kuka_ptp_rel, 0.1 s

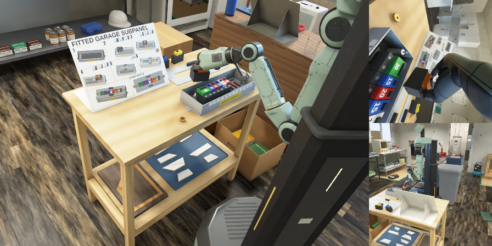R joints -37 -5 138 17 -74 -79, 445 323 165, 78 17 -61, -21 98 0, 23, tips 20 27 148, 20 84 150, 8 54 76, -13 52 67. Torso joints 608. Base. Camera -681 572 797, 75 -14 -64, -9 -99 10

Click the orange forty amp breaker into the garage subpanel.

PTP_REL {A1 -1.53, A2 -0.72, A3 0.72, A4 -7.15, A5 0.47, A6 6.12}
GRIP(7.7)
